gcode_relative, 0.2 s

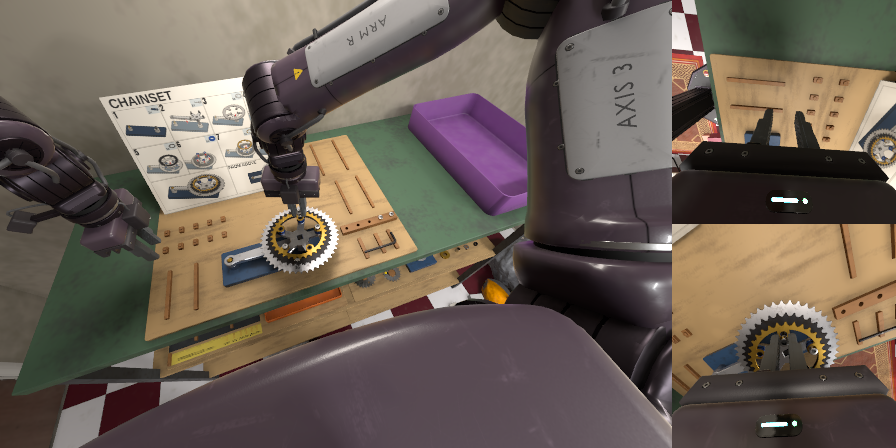R 463 -48 963, 0 -1 -100, -35 -94 0, 11. L 464 269 970, 0 0 -100, 100 0 0, 30. Base. Camera 123 -22 1388, 53 -19 -83, -33 -94 0

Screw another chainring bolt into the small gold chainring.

T1 G91 G1 X0.8 Y0.0 Z-2.6 A-0.1 B0.0 C2.0 S1.6
